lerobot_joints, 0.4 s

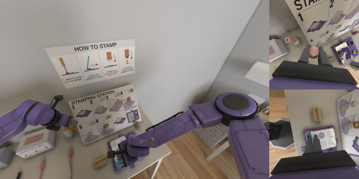R joints 106 19 62 126 60 46 -16, 326 73 875, 9 44 -89, 86 41 29, 4. L joints 122 93 66 132 56 90 2, 444 328 998, 40 -8 -91, -21 -98 0, 30. Torso joints 736. Base. Camera 136 0 1464, 78 -1 -62, -1 -100 0
{"right_j1.pos": 105.9, "right_j2.pos": 18.8, "right_j3.pos": 61.5, "right_j4.pos": 125.6, "right_j5.pos": 60.0, "right_j6.pos": 45.5, "right_j7.pos": -16.0, "right_grip.pos": 4, "left_j1.pos": 121.5, "left_j2.pos": 92.8, "left_j3.pos": 66.2, "left_j4.pos": 132.4, "left_j5.pos": 56.0, "left_j6.pos": 89.8, "left_j7.pos": 2.3, "left_grip.pos": 32, "t1.pos": 735.8, "forward.pos": 0.0, "left.pos": 0.0, "turn_left.pos": 0.0}

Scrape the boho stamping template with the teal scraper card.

{"right_j1.pos": 106.1, "right_j2.pos": 19.0, "right_j3.pos": 61.7, "right_j4.pos": 125.8, "right_j5.pos": 60.2, "right_j6.pos": 45.6, "right_j7.pos": -16.1, "right_grip.pos": 0, "left_j1.pos": 121.5, "left_j2.pos": 92.8, "left_j3.pos": 66.2, "left_j4.pos": 132.4, "left_j5.pos": 56.0, "left_j6.pos": 89.9, "left_j7.pos": 2.3, "left_grip.pos": 29, "t1.pos": 735.9, "forward.pos": 0.1, "left.pos": 0.0, "turn_left.pos": 0.0}
